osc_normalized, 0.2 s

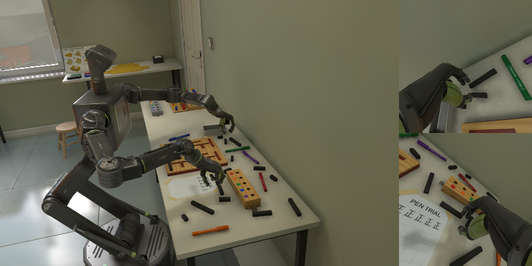R 537 -270 65, 2 1 -100, 97 24 2, 27, tips 15 26 124, 24 68 126, 6 68 125, -10 40 66, -21 39 59. L 608 239 68, 1 1 -100, -87 -49 -1, 28, tips 15 -25 124, 24 -68 126, 6 -68 125, -10 -40 66, -21 -39 60. Base. Camera 606 -1416 832, -9 90 -42, 100 6 -7

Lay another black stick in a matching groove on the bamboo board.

[0.057, 0.091, -0.052, 0.000, 0.000, -0.006, 0.60, 0.000, 0.029, -0.003, -0.006, -0.021, -0.005, 0.000, -0.016, 0.000, 0.000, 0.000, 0.000, 0.000, 0.000, 0.000, 0.090, -0.048, -0.060, 0.001, 0.002, 0.014, 0.41, 0.000, 0.000, 0.000, 0.000, 0.000, 0.000, 0.000, 0.000, 0.000, 0.000, 0.000, 0.000, 0.000, 0.000, 0.000, 0.000, 0.000, 0.000]
